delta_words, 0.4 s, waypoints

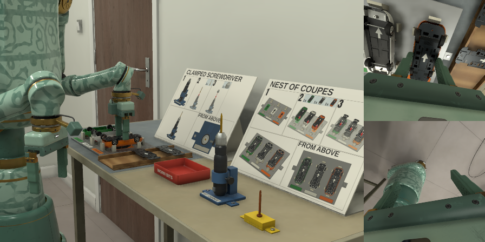R -309 340 1019, -1 100 0, -26 0 -96, 110. L -207 353 1552, -1 100 0, 51 0 -86, 49. Base. Camera 406, 0 19 98, 100 0 0

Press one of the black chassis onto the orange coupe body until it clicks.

R up 1 tipaway 0 L down 2 away 1 tipaway 0 open 15 B501499500
